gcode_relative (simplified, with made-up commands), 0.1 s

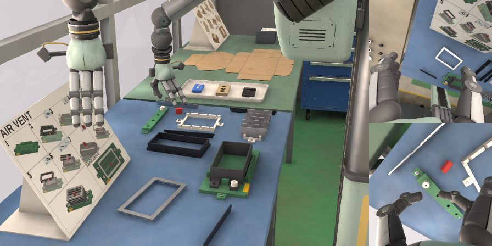R 589 -390 57, 0 1 -100, -82 58 0, 30, tips 0 -25 129, 23 102 129, 0 23 130, -23 102 129. L 479 391 325, -1 1 -100, 34 -94 -1, 126, tips 0 76 145, 23 -74 147, 0 -74 147, -23 -74 147. Base. Camera 21 1254 679, 26 -89 -38, -96 -28 -2

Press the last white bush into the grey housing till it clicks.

T1 G91 G1 X1.8 Y-2.8 Z-3.1 A0.0 B0.0 C0.0 S29.8
